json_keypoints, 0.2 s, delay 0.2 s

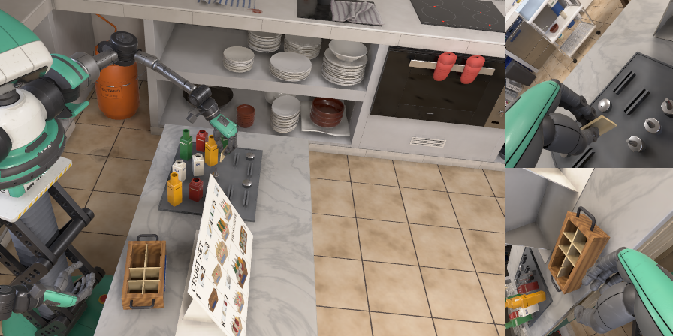R 323 -194 139, -2 100 -7, 68 -4 -74, 30, tips 15 24 125, 21 70 125, 4 69 125, -12 70 122, -28 72 109. L 482 438 145, 1 0 -100, -100 5 -1, 0, tips 15 -40 124, 23 -53 125, 7 -54 125, -10 -42 56, -22 -41 51. Base. Camera 917 -818 1232, -19 73 -66, 94 32 9
{"right": {"points": [324.8, -313.7, 147.9, 305.6, -193.0, 157.6, 339.6, -195.1, 120.7], "thumb": [14.7, 24.2, 124.5], "index": [21.0, 69.5, 125.5], "middle": [4.1, 69.3, 125.3], "ring": [-12.4, 69.8, 121.7], "little": [-27.6, 72.0, 109.0]}, "left": {"points": [480.3, 437.5, 265.0, 471.8, 438.6, 144.9, 491.8, 437.7, 145.1], "thumb": [15.0, -39.8, 123.7], "index": [23.1, -53.2, 125.3], "middle": [7.2, -53.6, 124.8], "ring": [-9.9, -42.3, 56.1], "little": [-21.8, -41.3, 51.2]}, "base": [0.0, 0.0, 0.000]}

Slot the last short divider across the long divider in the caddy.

{"right": {"points": [324.8, -313.8, 148.0, 305.6, -193.1, 157.7, 339.5, -195.2, 120.7], "thumb": [15.1, 23.7, 124.5], "middle": [4.1, 69.2, 125.4], "ring": [-12.5, 69.8, 121.8], "little": [-27.5, 71.4, 108.9]}, "left": {"points": [460.9, 332.5, 271.4, 454.1, 334.6, 151.2, 473.3, 329.0, 151.6], "thumb": [17.5, -58.4, 115.8], "index": [21.4, -42.9, 121.2], "middle": [5.8, -44.1, 120.0], "ring": [-9.9, -42.1, 56.4], "little": [-21.4, -41.3, 51.2]}}
